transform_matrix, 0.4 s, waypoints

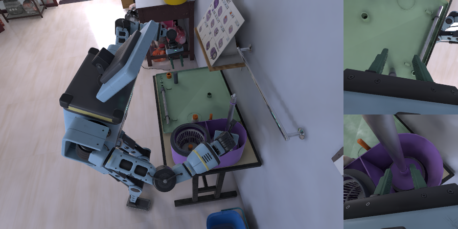R 624 26 935, 11 70 -71, 99 -15 0, 41. L 297 548 946, 21 -45 -87, -89 -45 1, 56. Base. Camera 511 -683 1959, -15 62 -77, 99 14 -7
right matrix: 0.109 0.988 0.106 0.624 0.701 -0.152 0.697 0.026 0.705 -0.002 -0.709 0.935; gripper: 0.041
left matrix: 0.395 -0.894 0.211 0.297 -0.775 -0.448 -0.446 0.548 0.494 0.013 -0.870 0.946; gripper: 0.056
base: 0.000 0.000 0.000

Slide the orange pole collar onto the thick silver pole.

left matrix: 0.490 -0.829 0.270 0.228 -0.719 -0.560 -0.411 0.644 0.492 0.007 -0.871 0.850
